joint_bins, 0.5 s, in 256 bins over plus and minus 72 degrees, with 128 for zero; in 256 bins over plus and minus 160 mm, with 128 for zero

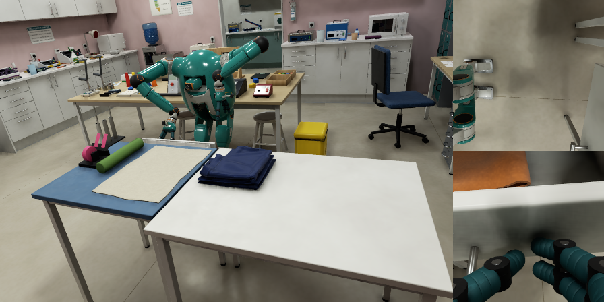R joints 102 33 -126 115 -164 75 51, 478 -94 724, 72 1 -70, 0 -100 -2, 5, tips 0 -12 145, 12 10 146, -12 11 147. L joints 133 89 -127 137 -88 60 66, 344 274 890, 0 0 -100, 100 1 0, 126, tips 0 75 146, 12 -74 147, -12 -74 147. Torso joints 437. Base. Camera 2002 1043 1476, -83 -38 -41, -38 92 -10

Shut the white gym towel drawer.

138 115 111 115 129 121 146 11 128 128 128 128 128 128 128 128 128 128 128 128 128 128 128 128 254 128 128 128 128 128 128 128 128 128 128 128 128 128
